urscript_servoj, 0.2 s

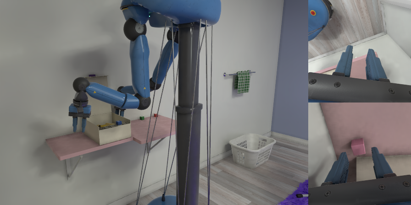R joints -1 21 62 11 -81 -79, 567 -163 68, 4 19 -98, -98 19 0, 49. L joints 60 -10 126 10 -110 -106, 263 456 211, 19 0 -98, 75 64 15, 30. Torso joints 824. Base. Camera -609 1116 556, 53 -82 -21, -84 -54 -1
servoj([-0.0227, 0.3710, 1.0810, 0.1905, -1.4120, -1.3873]) # right
rq_move(123) # right
servoj([1.0533, -0.1692, 2.1952, 0.1820, -1.9218, -1.8548]) # left
rq_move(174) # left
set_torso([0.824])
set_base([0.000, 0.000, 0.0000])

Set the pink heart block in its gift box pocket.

servoj([-0.0246, 0.3878, 1.0209, 0.1921, -1.3722, -1.4022]) # right
rq_move(131) # right
set_base([0.000, 0.000, -0.0001])
